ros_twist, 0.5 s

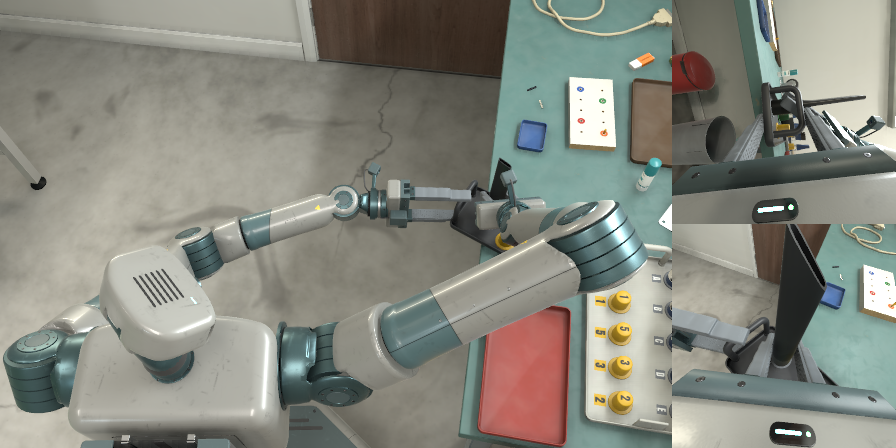R 514 -562 937, 71 5 -71, 6 -100 -1, 35. L 500 -494 929, -5 -100 -5, 1 -5 100, 71. Camera -264 -326 2213, 49 7 -87, 0 -100 -8

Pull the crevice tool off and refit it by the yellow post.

right_twist: {linear: {x: 0.000, y: -0.006, z: 0.040}, angular: {x: 0.00, y: 0.01, z: -0.36}}
right_gripper: {position: 0.025}
left_twist: {linear: {x: 0.001, y: 0.000, z: -0.001}, angular: {x: 0.00, y: 0.00, z: 0.00}}
left_gripper: {position: 0.061}
